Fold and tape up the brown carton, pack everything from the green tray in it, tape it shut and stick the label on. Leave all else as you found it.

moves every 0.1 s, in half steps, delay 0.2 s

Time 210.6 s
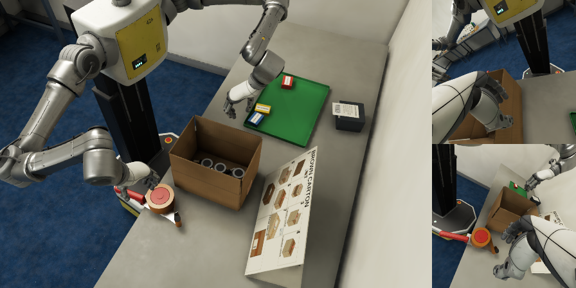C553 R440726378488598487567518572060t512513634i525589635m506589636r489589631e355704387 L523729460512599501599488505038t514476635i524423636m506422636r489422631e558664546

L433482399498536498500e435506368
L431494402498530498500e423506373
L426514407500520498500e418520388
L430526416e422526406
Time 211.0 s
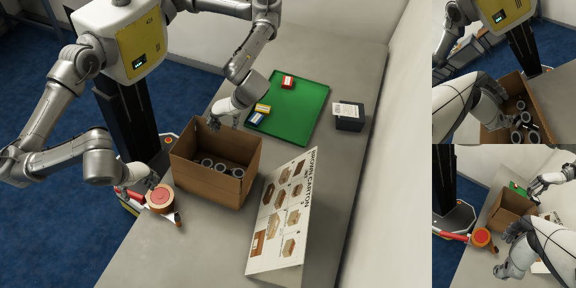C553 R440726378488598487567518572060t512513634i525589635m506589636r489589631e355704387 L509724437511599497596488475038t514476635i524423636m506422636r489422631e546664516

L458520451e451514447
L487506488
hold
hold
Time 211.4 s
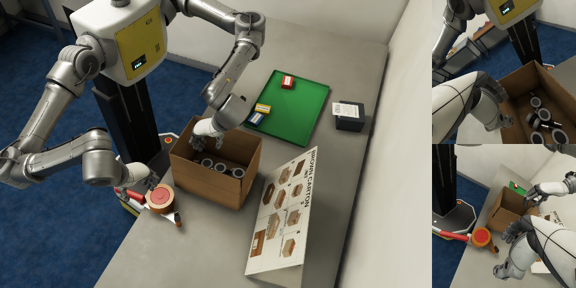C553 R440726378488598487567517572060t512513634i525589635m506589636r489589631e355704387 L497728422512599498594488469038t514476635i524423636m506422636r489422631e531667497

L501500504498500500500
hold
L515498524500494500500t500502500i500498500m500498500r500498500
L547494564502480502500t499505500i500494500m500494500r500494500
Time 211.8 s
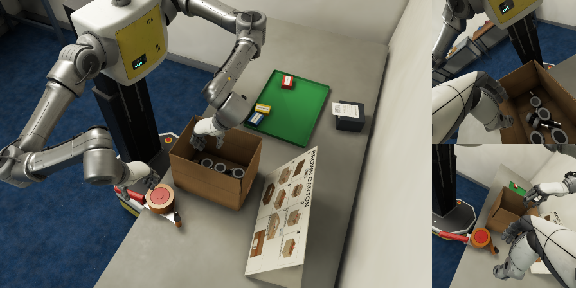C553 R440726378488598487567517572060t512513634i525589635m506589636r489589631e355704387 L497728422511599496594488469038t514476635i524423636m506422636r489422631e532667497

L570494596503468504500t499508500i500491500m500491500r500491500e579494600
L577496607503464505500t498510500i500490500m500490500r500490500e577494611
L572500606505462505500t498511499i500490499m500490499r500490500e566498617
L568504605505458505500e557498621
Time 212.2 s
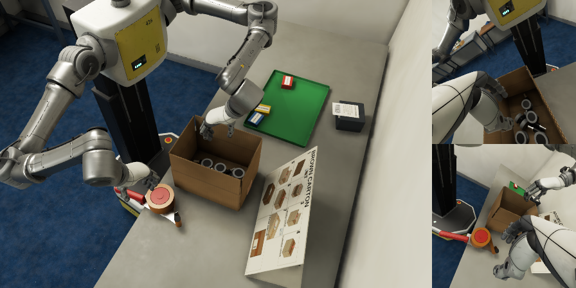C553 R440726378488598487567517572060t512513634i525589635m506589636r489589631e355704387 L508728436511599499598489485052t513482635i524415636m506415636r489414631e543666510

L564512604507456505500i500496500m500496500e546498627
L562516604507454505500e535498626
L558528607505454507500e526504629
L556538605505452507500
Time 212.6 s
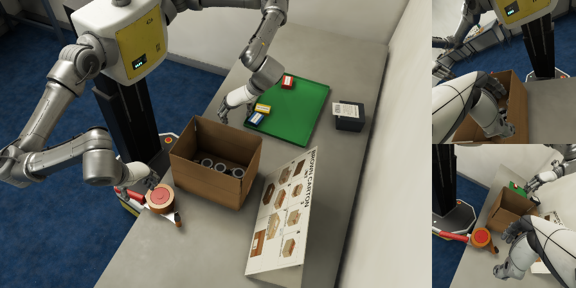C553 R440726378488599487567517572060t512513634i525589635m506589636r489589631e355704387 L522729459507600506598493517069t512491634i525406635m506406635r489406631e556665538

L553546604507452505500
L551552600507452505500
L550556598505454505500e491508608
L550558598505454505500e485504599
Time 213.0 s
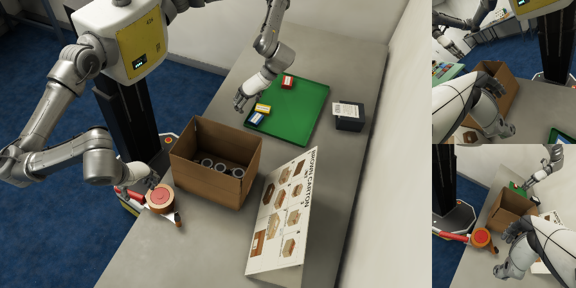C553 R440726378488598487567517572060t512513634i525589635m506589636r489589631e355704387 L534738482499599511586495551070t512492634i525406636m506406635r489406631e560666567

L550562596507454505500
L549566594507456503500
L547570591505458503500
L544574587505460503500
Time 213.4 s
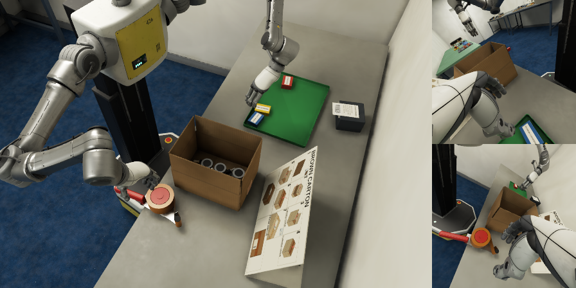C553 R440726378488598487567517572060t512513634i525589635m506589636r489589631e355704387 L545752503490599514563495577070t512492634i525406636m506406635r489406631e556668591

L542584577505464503500e484522542
L535594564504468501500e491530524
L523576544502476500500e496530513
L508536521e500514502
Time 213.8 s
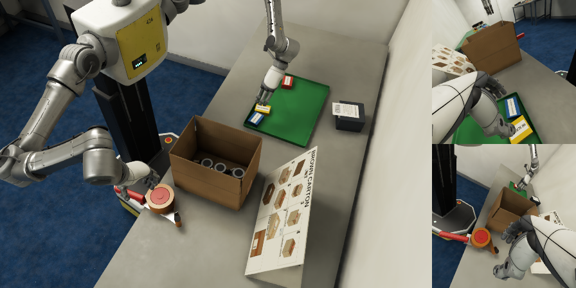C553 R440726378488598487567517572060t512513634i525589635m506589636r489589631e355704387 L554770520483598513538494592070t512492634i525406636m506406635r489406631e551672605

Le503502495
L496498499
L498498500500500500500
hold
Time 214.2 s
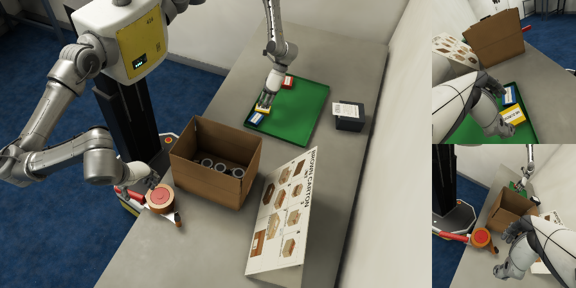C553 R441726378488598487567518572060t512513634i525589635m506589636r489589631e355704387 L557777525482598513531493595070t512492634i525406636m506406635r489406631e551675607

hold
L496504501501500484500
L492510502500500467500
L490526502498500470500
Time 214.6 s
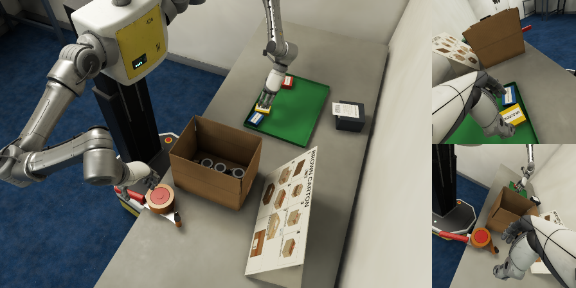C553 R441726378488598487567518572060t512513634i525589635m506589636r489589631e355704387 L557778525484598513530493595070t512492634i525406636m506406635r489406631e551675607

L490546502496500478500
L494558501498502488500
L496556501
L498548500
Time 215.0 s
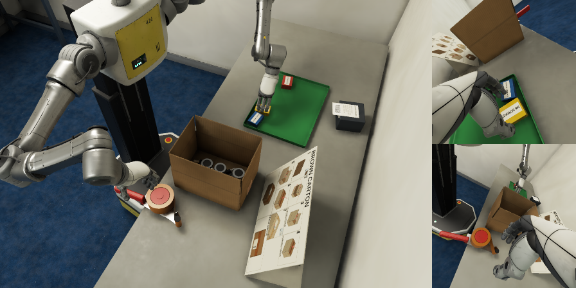C553 R440726378488598487567517572060t512513634i525589635m506589636r489589631e355704387 L556785525502599512529488595070t512492634i525406636m506406635r489406631e550676608

L499538504
L500538508
Li500495501m501495501
Li501493501
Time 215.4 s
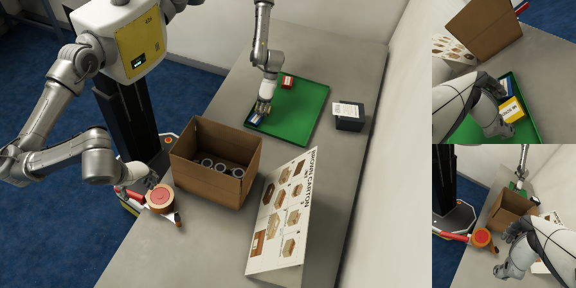C553 R440726378488598487567517572060t512513634i525589635m506589636r489589631e355704387 L556791523503600509529491595066t512492634i525410635m506410635r489406631e551681607

L503534514510500498500i501491501m501493501
Li501490501m500492501
Lt500497501i500500502m500499502r500502500
Lt501494500i500505501m500504501r500506500
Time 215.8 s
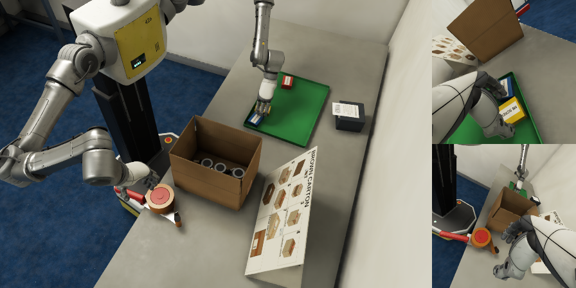C553 R440726378488598487567517572060t512513634i525589635m506589636r489589631e356704387 L556791523502600506529493596065t512492634i525411634m507410634r489406631e551681607

Lt501491500i500509501m500508501r500509500
Lt502490500i500505501m500510501r500510500
Lt502490500i500504501m500504501r500506500
Lt501497500i500503501m500504501r500505500
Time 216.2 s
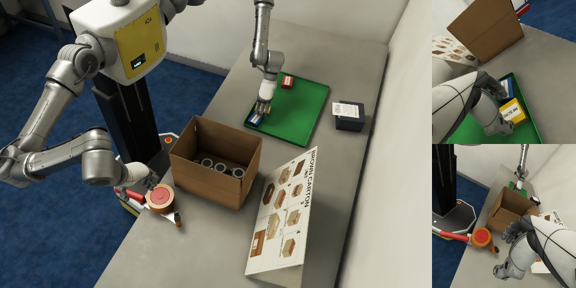C553 R440726378488599487567517572060t512513634i525589635m506589636r489589631e356704387 L555791522502600506529493596053t513485634i525416634m507416634r489414631e551682606

Lt500497500i500503501m500504501r500504500
Lt500498500
Lm500504501
L504534522m500504501
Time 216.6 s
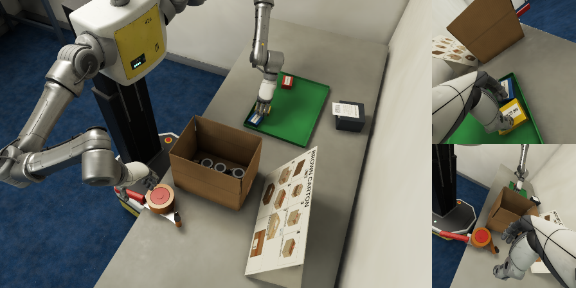C553 R440726378488598487567517572060t512513634i525589635m506589636r489589631e356704387 L555791522502600506529493596045t514478634i525417635m507418635r489421631e551682606

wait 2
Lt500498500i500501501m500501500
Lt500493499i499503500m500502500
Lt501489498i499506500m500503500
Lt501489498i499508500m500504500
Lt500493498
Lt499496499i500509500m500504500
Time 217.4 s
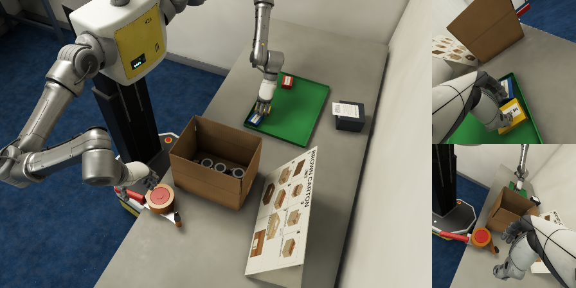C553 R440726378488598487567517572060t512513634i525589635m506589636r489589631e356704387 L555791522502600506529493596036t515470633i525416634m507420634r489421631e551682606

L504528522t498512502i500507501m500500501
L504510522i500508502
L504484522i500509502
L502450512507506496500i500510501
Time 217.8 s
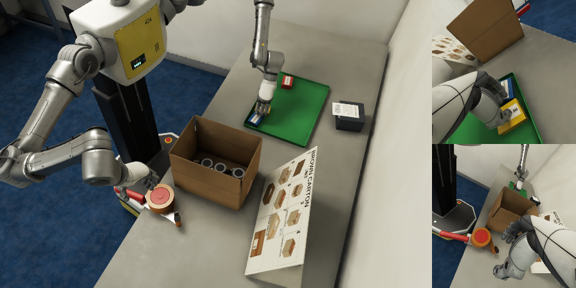C553 R440726378488598487567517572060t512513634i525589635m506589636r489589631e356704387 L555791522502600507529493596030t516466632i525417634m507424635r489421631e551682606

L497416495504512497500i500502500
L482398473504522497500i500498499
L470392451502532500500e511448471
L462400432502540502500i500498500e520458449
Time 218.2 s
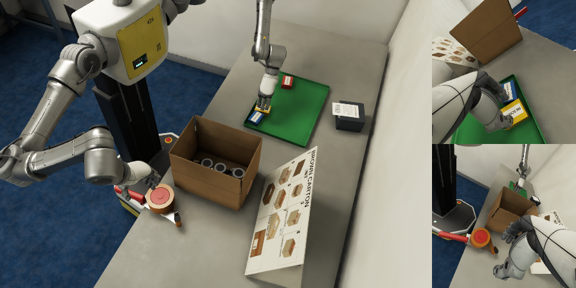C553 R441726378488598487567518572060t512513634i525589635m506589636r489589631e355704387 L556781524503599510532489594036t514476634i525426636m507423636r489421631e550675609

L458408421502544502500e525472434
L454416413500548500500e529480419
L451422410500550500500
L449428410500550502500
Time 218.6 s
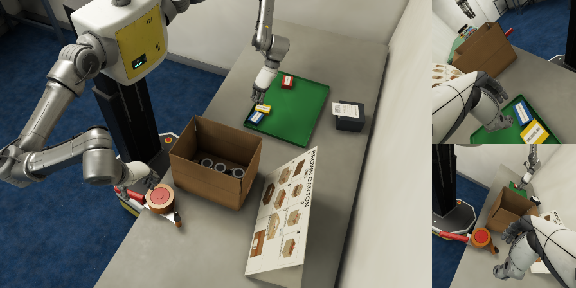C553 R440726378488598487567518572060t512513634i525589635m506589636r489589631e355704387 L549760510507599510557488581037t514476634i525423635m507423636r489421631e553666601

L449434410500550502500
L451440410500550500500e515492383
L449444410500550500500e508490376
L447446407500550502500e500496369
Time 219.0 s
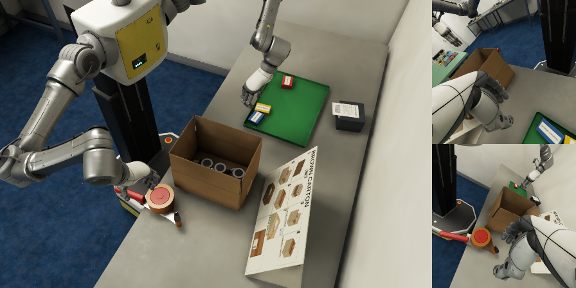C553 R440726378488598487567518572060t512513634i525589635m506589636r489589631e355704387 L539744490510599507583488554037t514476634i525423636m507423636r489421631e558663580

L447452407500548502500e491496371
L444456403500548500500e480500361
L441458400498548500500e469498364
L439464398498546500500
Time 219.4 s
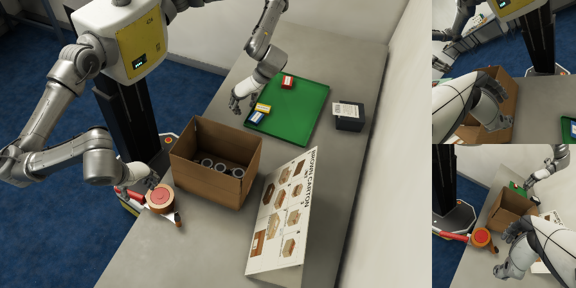C553 R440726378488598487567518572060t512513634i525589635m506589636r489589631e355704387 L528733469512599503597488519037t514476634i525423636m507423636r489421631e558661553

L437474398500542498500
L433482399500538498500e432506367
L429494402498532498500e423508373
L426512407498520498500e420518386
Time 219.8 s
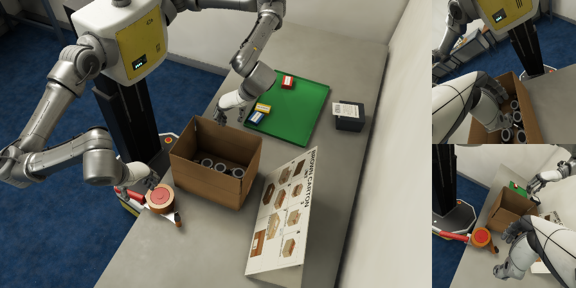C553 R440726378488598487567518572060t512513634i525589635m506589636r489589631e355704387 L514725446512599499598488484037t514476634i525423636m507423636r489421631e549661523

L430526416e424528405
L458520451e452522444
L487506488e484508483
hold
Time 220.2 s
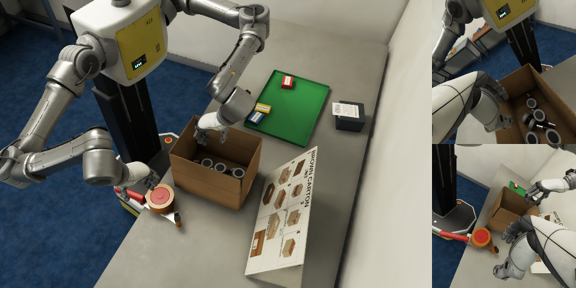C553 R440726378488598487567518572060t512513634i525589635m506589636r489589631e355704387 L499727424511599497594488468037t514476634i525423636m507423636r489421631e533664498

L504498507498500500500
hold
L504500507500498500500t500502500i500498500m500498500r500499500
L527502545500486500500t499505500i500495500m500494500r500495500
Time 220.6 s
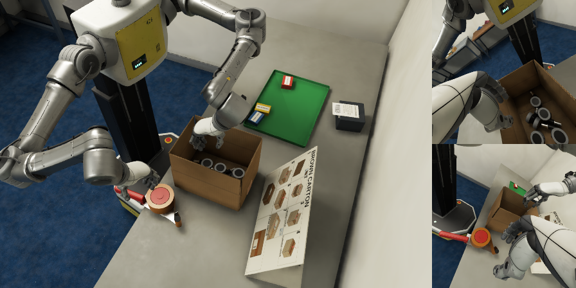C553 R441726378488598487567518572060t512513634i525589635m506589636r489589631e355704387 L497728423512599496594488469037t514476634i525423636m507423636r489421631e531665497

L555502589498472500500t499508500i500492500m500491500r500492500e580492594
L569502611498464502500t498510500i500490500m500490500r500490500e587490619
L568504615499460504500t498510500i500489500m500490500r500490500e577492627
L561508612500458502500t499508500m500493500r500492500e563492630
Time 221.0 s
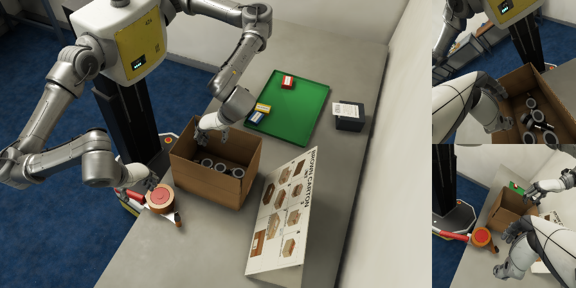C553 R440726377488599488567517572060t512513634i525589635m506589636r489589631e355704387 L501728428512599497596488475044t514479634i525419636m507419636r489418631e540664508

L558510609500456502500e549488633
L557512611500454502500e540492637
L557518613501452504500e528496641
L555526609501452504500e515496638
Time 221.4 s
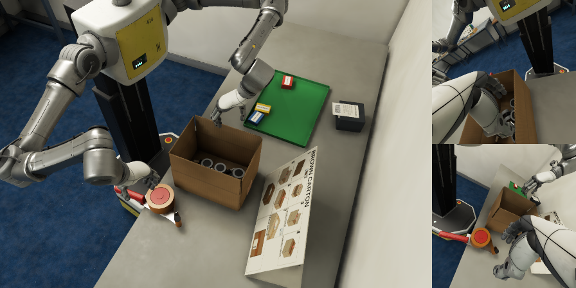C553 R440726378488598487567517572060t512513634i525589635m506589636r489589631e355704387 L517730455511599500599489510068t512491634i525407636m507407636r489406631e555661537

L554534607500452502500e504500634
L553542604500452502500e495504629
L553548600500452502500e488508621
L554554595500452502500e481512610
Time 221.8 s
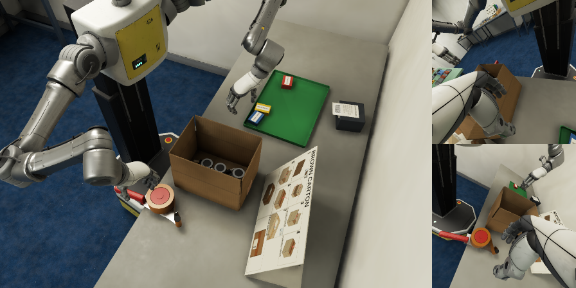C553 R440726378488598487567517572060t512513634i525589635m506589636r489589631e355704387 L529736479509600503589491545069t512492634i525407636m507407636r489405631e559659569

L555560593498454500500e476510603
L555564591498456500500
L553568589500458500500
L550576586500460500500
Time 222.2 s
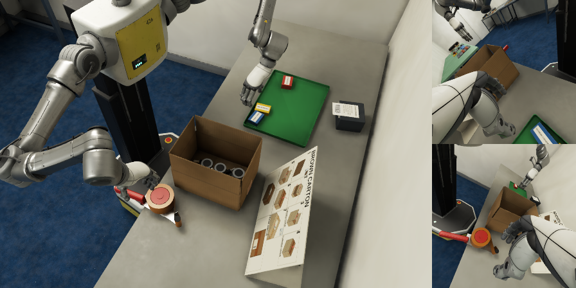C553 R440726378488598487567517572060t512513634i525589635m506589636r489589631e355704387 L541748500506600505567492574069t512492634i525407636m507407636r489405631e554661594

L546580578500466500500
L540592565500474500500
L533594551500482500500e500536508
L518560529e504524497
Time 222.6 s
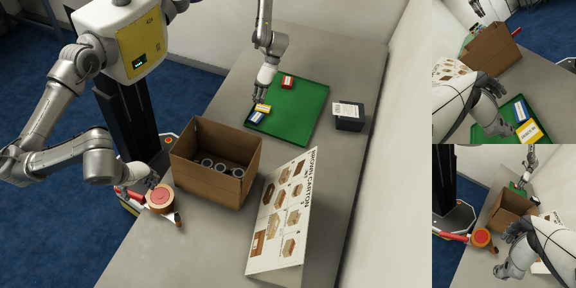C553 R440726378488598487567517572060t512513634i525589635m506589636r489589631e355704387 L552764518503600506542493591069t512492634i525407636m507407636r489405631e549666609

L504518509500498498500e503506495
hold
hold
hold
